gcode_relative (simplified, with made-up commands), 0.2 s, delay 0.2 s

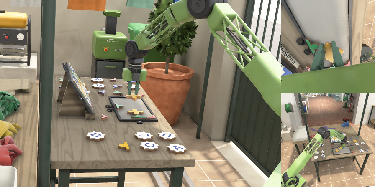R 963 -252 60, 0 0 -100, -73 -68 0, 21. Base. Camera -64 1502 699, 47 -83 -29, -85 -51 9

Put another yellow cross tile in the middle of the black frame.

G91 G1 X0.3 Y-0.1 Z-0.4 A0.0 B0.0 C0.0 S9.5
